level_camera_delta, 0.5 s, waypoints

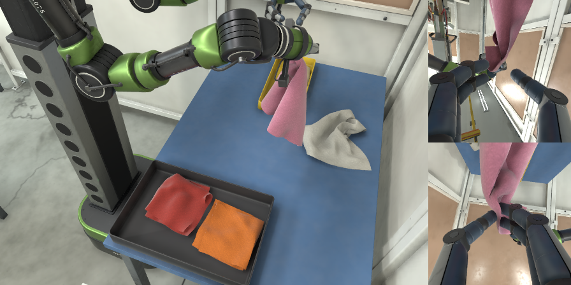R 191 457 677, 36 61 70, -93 21 29, 0, tips 0 -11 146, 12 4 148, -12 4 147. L 192 455 809, 2 19 -98, 100 0 2, 30, tips 0 24 146, 12 -23 146, -12 -23 147. Base. Camera 892, 0 75 66, 100 0 0

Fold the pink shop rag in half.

R500500500502500499501t500525486i500480489m500482490 L502497498499501500501t500500500i500500500m500500500 B500500500
